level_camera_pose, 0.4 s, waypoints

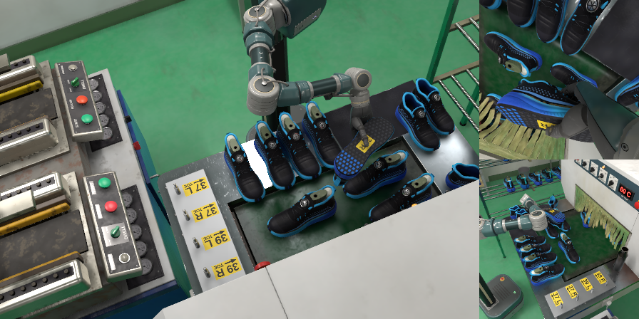R 244 1473 912, 18 24 -95, -6 97 24, 71, tips 16 9 127, 21 98 126, 4 92 126, -12 89 121, -28 91 109. Base. Camera 1711, -10 85 51, 99 11 0
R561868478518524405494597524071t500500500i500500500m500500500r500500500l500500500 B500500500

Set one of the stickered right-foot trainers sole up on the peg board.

R561868478518524405493597523055t491524497i501480502m501481498l499500500 B498471479
